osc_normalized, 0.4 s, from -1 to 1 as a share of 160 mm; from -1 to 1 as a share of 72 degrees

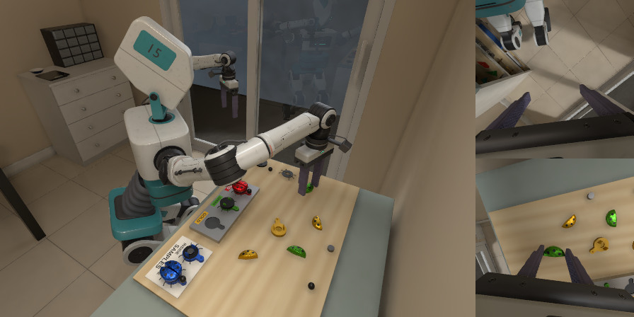R 433 -469 95, 2 -1 -100, -97 -23 -1, 55. L 440 201 89, 0 0 -100, 0 100 0, 128. Base. Camera -49 -956 672, 34 74 -58, 91 -42 -1

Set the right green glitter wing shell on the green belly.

[-0.539, 0.197, 0.011, -0.003, 0.000, -0.354, 0.30, 0.000, 0.000, 0.000, 0.000, 0.000, 0.000, -1.00, 0.000, 0.000, 0.000]
